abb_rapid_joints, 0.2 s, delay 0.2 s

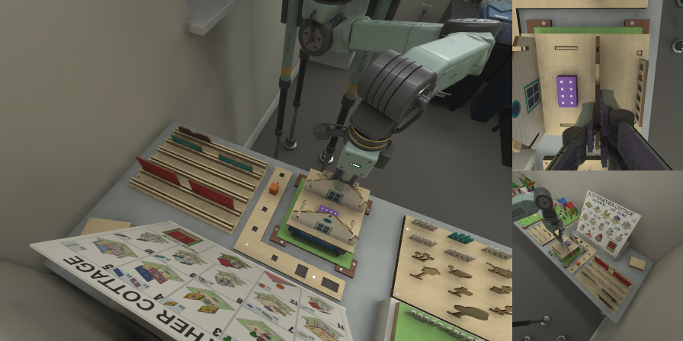R joints -74 105 76 97 73 102 64, 682 196 164, 0 0 -100, -100 1 0, 3. Torso joints 607. Base. Camera 1004 153 621, -50 -24 -83, -43 90 -1
MoveAbsJ [-74.0,105.3,75.5,96.8,72.7,102.1,64.0], vmax, fine, tool0;
g_MoveTo 2.9;
Set_torso [607.4];
Set_base [0.0,0.0,0.0];

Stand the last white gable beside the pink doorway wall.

MoveAbsJ [-74.1,105.0,75.8,97.1,73.0,101.7,63.9], vmax, fine, tool0;
g_MoveTo 0.0;
Set_base [-0.1,0.0,0.0];
